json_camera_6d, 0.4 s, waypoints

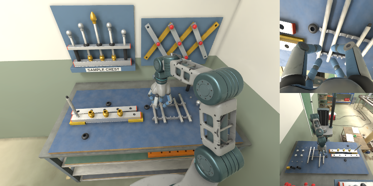R 118 63 765, 3 78 62, 88 28 -38, 46, tips 0 -33 157, 33 0 157, 0 32 157, -33 0 157. Base. Head -4 43. Camera 682, 0 -73 -68
{"arm": {"position": [0.118, 0.063, 0.765], "rotation": [0.474, -0.559, 0.681, 0.880, 0.278, -0.385], "gripper": 0.046, "thumb": [0.000, -0.033, 0.157], "index": [0.033, 0.000, 0.157], "middle": [0.000, 0.032, 0.157], "ring": [-0.033, 0.000, 0.157]}, "base": [0.000, 0.000, 0.000], "head": [-0.065, 0.749]}

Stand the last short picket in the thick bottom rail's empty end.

{"arm": {"position": [0.251, 0.084, 0.785], "rotation": [0.665, -0.450, 0.596, 0.747, 0.396, -0.534], "gripper": 0.046, "thumb": [0.000, -0.033, 0.157], "index": [0.033, 0.000, 0.157], "middle": [0.000, 0.032, 0.157], "ring": [-0.033, 0.000, 0.157]}, "base": [0.000, 0.000, 0.000], "head": [-0.065, 0.749]}
